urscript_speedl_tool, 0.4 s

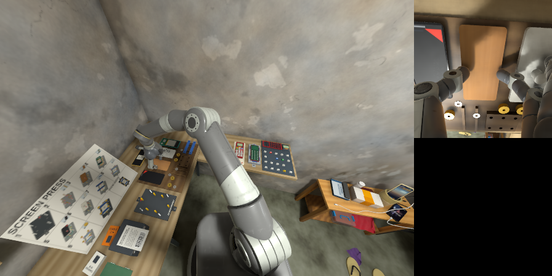R -328 792 501, 0 100 1, 22 -1 97, 45, tips 0 -35 176, 30 106 171, 0 34 178, -30 104 172. Base. Camera 832, 0 74 67, 100 0 0

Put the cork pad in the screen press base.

speedl(in_tool([-0.006, -0.011, -0.112, 0.00, 0.00, 0.00]), a=5)
rq_move(204)
set_thumb([0.000, 0.000, 0.000])
set_index([0.000, -0.019, 0.010])
set_middle([0.000, 0.000, 0.000])
set_ring([0.000, -0.013, 0.005])
set_base([0.000, 0.000, 0.000])
